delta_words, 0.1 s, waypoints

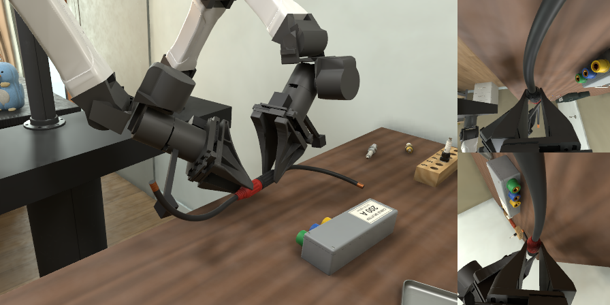R 36 297 558, 88 45 19, -48 76 44, 20. L 89 298 613, -44 69 -57, 76 -5 -65, 21. Camera 360, 2 39 92, 100 -4 0

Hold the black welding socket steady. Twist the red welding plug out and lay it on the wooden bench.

R left 3 up 1 near 1 tipnear 7 tipright 7 close 10 L left 3 up 1 near 2 tipleft 1 close 10
